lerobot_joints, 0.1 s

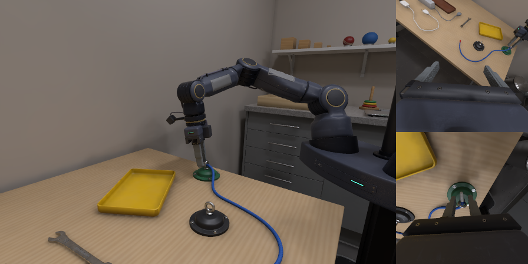R joints 17 65 44 62 -53 82 -118, 583 -161 852, -15 9 -98, -54 -84 0, 29. L joints 31 -3 -7 121 52 41 84, 420 339 1024, 70 -35 -62, -33 -93 15, 110. Torso joints 485. Camera 790 493 1118, -27 -93 -24, -96 28 2
{"right_j1.pos": 17.1, "right_j2.pos": 64.5, "right_j3.pos": 44.2, "right_j4.pos": 62.5, "right_j5.pos": -52.5, "right_j6.pos": 82.1, "right_j7.pos": -118.5, "right_grip.pos": 26, "left_j1.pos": 31.0, "left_j2.pos": -3.4, "left_j3.pos": -7.0, "left_j4.pos": 120.8, "left_j5.pos": 51.9, "left_j6.pos": 41.3, "left_j7.pos": 83.9, "left_grip.pos": 100, "t1.pos": 484.7}

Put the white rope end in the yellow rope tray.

{"right_j1.pos": 17.4, "right_j2.pos": 65.7, "right_j3.pos": 43.5, "right_j4.pos": 62.7, "right_j5.pos": -53.0, "right_j6.pos": 80.6, "right_j7.pos": -118.5, "right_grip.pos": 0, "left_j1.pos": 31.0, "left_j2.pos": -3.4, "left_j3.pos": -7.0, "left_j4.pos": 120.8, "left_j5.pos": 51.9, "left_j6.pos": 41.3, "left_j7.pos": 83.9, "left_grip.pos": 100, "t1.pos": 484.8}
